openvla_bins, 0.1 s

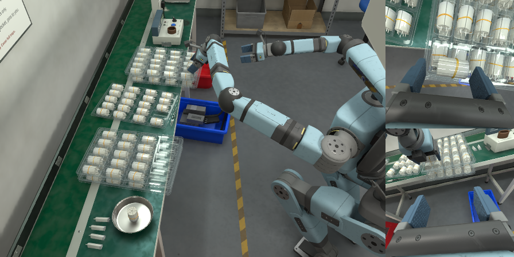R 262 -383 1684, -95 9 31, 16 -72 68, 82. L 1 -326 1677, -57 50 66, 16 -72 68, 82. Camera 1119, -1 -69 -73

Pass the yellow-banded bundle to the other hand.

128 128 128 128 128 128 222 128 126 126 128 128 128 221
